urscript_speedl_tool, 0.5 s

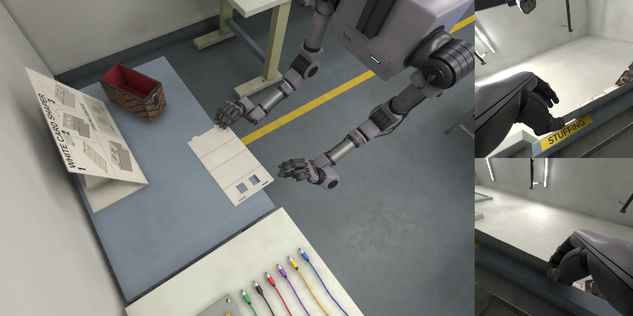R -18 932 655, -52 2 -86, 4 -100 -5, 0, tips 15 38 124, 21 52 125, 5 52 125, -11 51 122, -29 51 110. L 194 936 467, -98 3 -22, 5 100 -7, 29, tips 15 -25 124, 22 -69 125, 5 -69 125, -11 -40 66, -27 -38 60. Base. Camera 935, 3 87 48, 100 -4 0

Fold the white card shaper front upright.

speedl(in_tool([0.001, 0.018, 0.000, 0.26, 0.00, -0.64]), a=5) # right
rq_move(254) # right
set_thumb([0.002, 0.028, -0.013]) # right
set_index([-0.001, -0.019, -0.010]) # right
set_middle([0.000, -0.009, -0.004]) # right
set_ring([0.000, -0.003, -0.001]) # right
set_little([0.000, 0.000, 0.000]) # right
speedl(in_tool([0.000, 0.000, 0.000, 0.00, 0.00, 0.00]), a=5) # left
rq_move(178) # left
set_thumb([0.000, 0.000, 0.000]) # left
set_index([0.000, 0.000, 0.000]) # left
set_middle([0.000, 0.000, 0.000]) # left
set_ring([0.000, 0.000, 0.000]) # left
set_little([0.000, 0.000, 0.000]) # left
set_base([0.000, 0.000, 0.000])
